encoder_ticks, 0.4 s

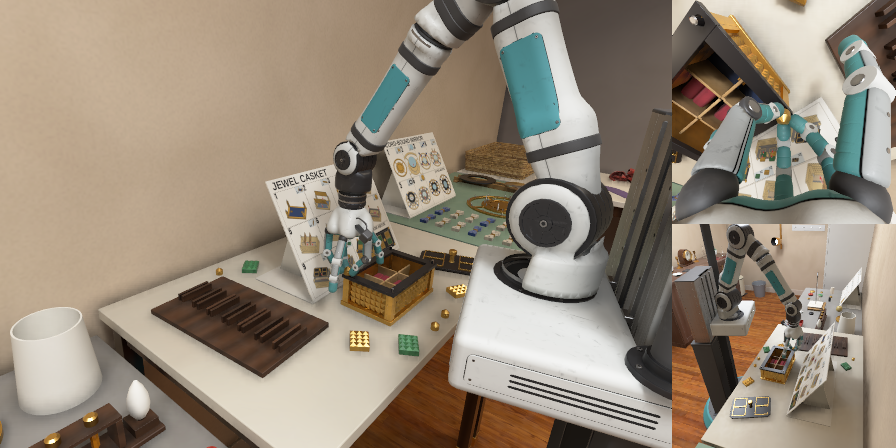R joints 21 17 130 0 34 -5, 430 -142 94, 0 0 -100, 96 -27 0, 12, tips 0 -13 146, 89 -29 145, 8 11 145, -9 11 146, -89 -29 145. Torso joints 665. Base. Camera 144 663 518, 35 -87 -35, -92 -38 5
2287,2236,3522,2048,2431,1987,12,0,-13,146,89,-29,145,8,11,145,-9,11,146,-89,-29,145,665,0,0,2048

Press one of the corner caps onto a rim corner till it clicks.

2287,2229,3523,2049,2440,1986,0,0,-4,141,89,-29,145,3,4,141,-3,4,141,-89,-29,145,665,0,0,2048
